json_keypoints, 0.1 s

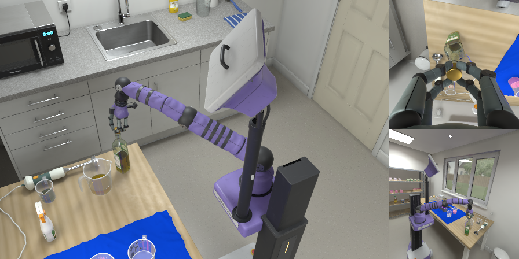R 560 496 1099, -1 23 -97, -99 -16 -2, 6, tips 19 -10 146, 18 12 146, -18 12 145, -18 -12 145. Camera -876 835 2458, 64 -34 -69, -46 -89 2
{"arm": {"points": [561.7, 469.3, 1216.2, 573.1, 498.3, 1099.5, 547.2, 494.3, 1099.0], "thumb": [19.3, -9.9, 145.5], "index": [18.4, 12.3, 146.1], "middle": [-18.4, 12.2, 145.1], "ring": [-18.4, -12.2, 145.4]}}

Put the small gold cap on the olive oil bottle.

{"arm": {"points": [563.4, 468.7, 1209.6, 570.1, 498.1, 1093.0, 550.3, 495.0, 1092.8], "thumb": [18.3, 0.0, 140.5], "index": [18.4, -5.7, 138.1], "middle": [-18.4, -3.7, 138.2], "ring": [-18.4, 4.9, 137.4]}}
